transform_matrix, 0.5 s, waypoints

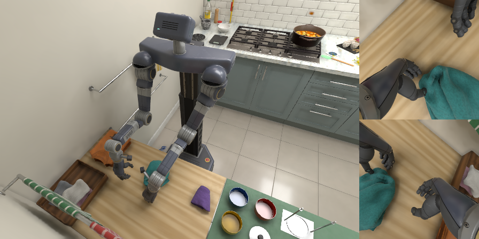R 524 -140 867, -43 13 -90, 90 5 -43, 42, tips 15 19 125, 21 75 126, 4 75 125, -13 76 122, -27 78 109. L 551 30 809, -45 -8 -89, -85 35 40, 42, tips 15 -18 124, 21 -75 125, 4 -75 125, -12 -75 122, -28 -77 109. Base. Camera 813 411 1899, -58 -33 -75, -44 90 -6
right matrix: 0.013 0.904 -0.427 0.524 0.991 0.045 0.126 -0.140 0.133 -0.425 -0.895 0.867; gripper: 0.042; thumb: 0.015 0.019 0.125; index: 0.021 0.075 0.126; middle: 0.004 0.075 0.125; ring: -0.013 0.076 0.122; little: -0.027 0.078 0.109
left matrix: -0.273 -0.850 -0.451 0.551 -0.935 0.345 -0.084 0.030 0.227 0.399 -0.889 0.809; gripper: 0.042; thumb: 0.015 -0.018 0.124; index: 0.021 -0.075 0.125; middle: 0.004 -0.075 0.125; ring: -0.012 -0.075 0.122; little: -0.028 -0.077 0.109
base: 0.000 0.000 0.000

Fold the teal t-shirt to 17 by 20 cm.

right matrix: 0.013 0.904 -0.427 0.524 0.991 0.046 0.126 -0.140 0.133 -0.425 -0.895 0.867
left matrix: -0.273 -0.850 -0.451 0.543 -0.935 0.345 -0.084 0.028 0.227 0.398 -0.889 0.808; gripper: 0.040; thumb: 0.015 -0.020 0.124; index: 0.021 -0.074 0.125; middle: 0.004 -0.073 0.125; ring: -0.012 -0.073 0.122; little: -0.028 -0.075 0.109
